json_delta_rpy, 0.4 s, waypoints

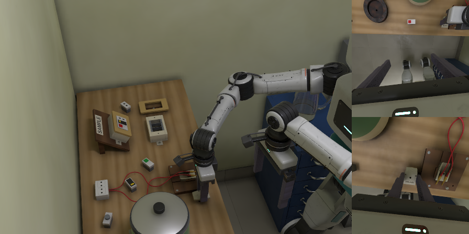R 547 -190 29, 0 0 -100, -17 -99 0, 37. L 440 30 269, 0 0 -100, 0 -100 0, 128. Camera 957 712 1259, -25 -70 -66, -94 35 -2

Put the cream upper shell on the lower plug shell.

{"right": {"position": {"x": 3.4, "y": -27.3, "z": 21.0}, "rotation": {"roll": 0.1, "pitch": 0.0, "yaw": -0.1}, "grip": 0.01}, "left": {"position": {"x": -0.1, "y": -0.1, "z": 0.1}}}
